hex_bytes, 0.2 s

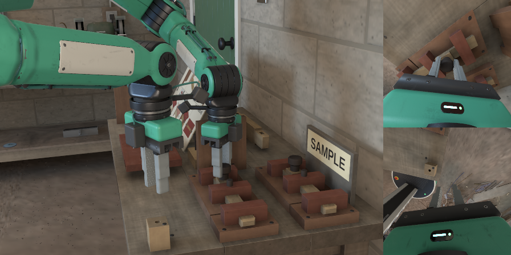R -72 328 732, 0 100 0, 60 0 -80, 28. L 57 417 997, -1 100 0, 53 0 85, 32. Base. Camera 495, -1 30 95, 100 4 0

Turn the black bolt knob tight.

800800800800800800BFD8087FF8018157F880FFFF800800800
